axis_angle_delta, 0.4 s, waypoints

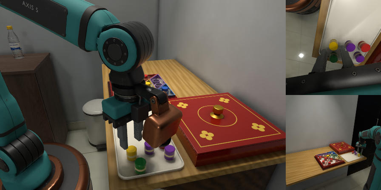R 502 -237 67, 0 0 -100, 80 60 0, 33. Camera 499 -579 366, 8 88 -46, 100 -10 0

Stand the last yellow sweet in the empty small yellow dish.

position: 0.0 0.1 -2.7
